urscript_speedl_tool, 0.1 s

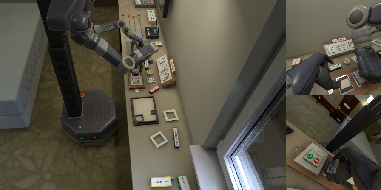R 18 1270 1277, 0 100 1, -99 0 -12, 29, tips 16 17 124, 15 76 125, 6 45 63, -10 43 56, -22 42 51. L 30 1200 1419, 6 85 -53, -99 0 -11, 40, tips 15 -9 125, 15 -84 125, 6 -44 74, -10 -40 66, -21 -39 60. Base. Camera 1327, 4 77 64, 100 -6 0

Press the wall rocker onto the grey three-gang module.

speedl(in_tool([-0.004, 0.001, 0.018, 0.00, 0.00, 0.00]), a=5) # right
rq_move(219) # right
set_thumb([0.000, 0.000, 0.000]) # right
set_index([0.000, 0.000, 0.000]) # right
set_middle([0.000, 0.000, 0.000]) # right
set_ring([0.000, 0.000, 0.000]) # right
set_little([0.000, 0.000, 0.000]) # right
speedl(in_tool([0.000, 0.000, 0.000, 0.00, 0.00, 0.00]), a=5) # left
rq_move(149) # left
set_thumb([0.000, 0.000, 0.000]) # left
set_index([0.000, 0.000, 0.000]) # left
set_middle([0.000, 0.000, 0.000]) # left
set_ring([0.000, 0.000, 0.000]) # left
set_little([0.000, 0.000, 0.000]) # left
set_base([0.000, 0.000, 0.00])
